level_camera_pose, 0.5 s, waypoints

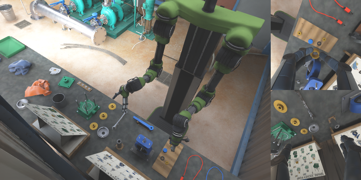R -86 1104 729, -35 87 -35, 58 -9 -81, 126, tips 0 -75 145, 12 74 146, -12 74 147. L 294 1177 442, 0 100 -1, -21 -1 -98, 16, tips 0 17 145, 12 -15 147, -12 -16 146. Base. Camera 2207, 3 79 62, 100 -3 0
R479776432465587465558491419126t500500500i500500500m500500500 L573794361500600499479499402016t500500500i500500500m500500500 B500500500

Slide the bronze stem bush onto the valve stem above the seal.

R478776432465587464558490419126 L548777366500600500457500410002t500490496i500511496m500508497
